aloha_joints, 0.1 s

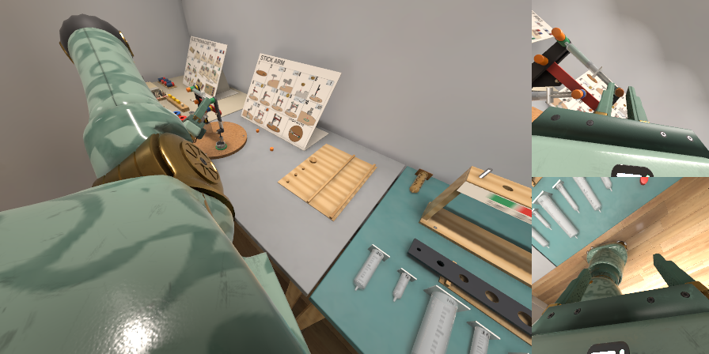R joints 127 58 -76 134 -106 131 -146, 346 -222 254, 0 0 -100, 0 -100 0, 110. L joints 43 115 -115 109 -5 -147 95, 217 691 204, 71 51 48, 26 -83 50, 22. Torso joints 203. Base. Head 66 46. Camera 161 74 456, 28 64 -72, 91 -41 0
[0.749, 2.009, -2.002, 1.900, -0.091, -2.566, 1.653, 0.20, 2.208, 1.014, -1.321, 2.347, -1.843, 2.292, -2.547, 1.00, 0.203, 0.000, 0.000, 0.000, 1.151, 0.800]

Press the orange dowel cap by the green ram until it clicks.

[0.750, 2.010, -2.004, 1.900, -0.091, -2.567, 1.653, 0.26, 2.208, 1.014, -1.320, 2.347, -1.842, 2.292, -2.547, 1.00, 0.203, 0.000, 0.000, 0.000, 1.151, 0.800]
